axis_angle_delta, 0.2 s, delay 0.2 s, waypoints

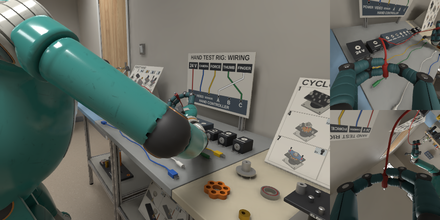R 521 -83 975, 30 84 45, -63 53 -57, 5, tips 0 -12 128, 12 10 130, -12 11 129. L 511 282 946, 52 -64 -57, -61 -74 27, 5, tips 0 13 128, 12 -9 130, -12 -10 130. Base. Camera 26 -729 1126, 54 80 -25, 83 -56 1

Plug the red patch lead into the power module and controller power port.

right position: 0.7 0.3 3.1; rotation: 0.33 -0.93 0.19 0.1; gripper: 0.0; thumb: 0.0 1.0 -0.6; index: 0.0 -0.9 -0.4; middle: 0.0 -0.8 -0.4
left position: 0.6 -0.1 3.0; rotation: -0.83 0.42 0.37 41.6; gripper: 0.0; thumb: 0.0 -1.0 -0.7; index: 0.0 0.9 -0.5; middle: 0.0 1.0 -0.5
base: 0.0 0.0 0.0
